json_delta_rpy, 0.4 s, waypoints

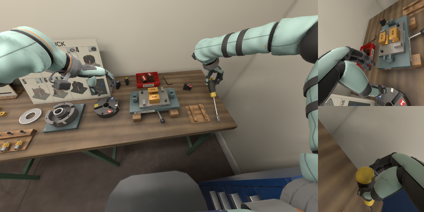R 560 -332 114, -16 -2 -99, 10 -100 0, 28, tips 13 18 105, 20 59 105, 6 58 105. L 470 166 198, 0 0 -100, -68 73 0, 45, tips 12 -10 105, 20 -69 105, 5 -68 105. Base. Camera 156 -7 491, 59 -7 -80, -9 -100 2

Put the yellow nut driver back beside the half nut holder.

{"right": {"position": {"x": 27.0, "y": 3.0, "z": -58.7}, "rotation": {"roll": 0.8, "pitch": -6.6, "yaw": 0.1}, "grip": 0.16, "thumb": {"thumb_x": 0.0, "thumb_y": 7.0, "thumb_z": -1.1}, "index": {"index_x": -0.4, "index_y": -3.4, "index_z": -0.9}, "middle": {"middle_x": -0.1, "middle_y": -3.2, "middle_z": -0.5}}, "left": {"position": {"x": -0.2, "y": -0.2, "z": 0.0}, "grip": 0.57, "thumb": {"thumb_x": 0.2, "thumb_y": -0.1, "thumb_z": -0.1}, "index": {"index_x": 0.0, "index_y": -0.1, "index_z": 0.0}, "middle": {"middle_x": -0.1, "middle_y": 0.4, "middle_z": -0.5}}}
